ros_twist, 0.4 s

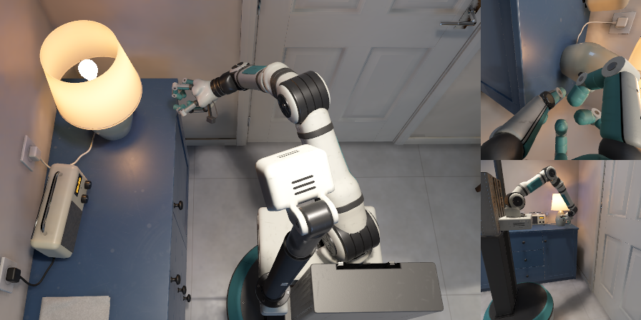R 548 464 908, -11 85 -52, 74 42 53, 20, tips 0 0 146, 25 -9 108, 16 22 108, -16 22 108, -26 -8 108. Camera -232 305 2237, 40 -3 -91, -2 -100 3

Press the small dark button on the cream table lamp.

twist: {linear: {x: -0.006, y: -0.039, z: 0.006}, angular: {x: -0.02, y: 0.00, z: -0.05}}
gripper: {position: 0.021}
thumb: {thumb_x: 0.000, thumb_y: 0.000, thumb_z: 0.000}
index: {index_x: 0.000, index_y: 0.000, index_z: 0.000}
middle: {middle_x: 0.000, middle_y: 0.000, middle_z: 0.000}
ring: {ring_x: 0.000, ring_y: 0.000, ring_z: 0.000}
little: {little_x: 0.000, little_y: 0.000, little_z: 0.000}
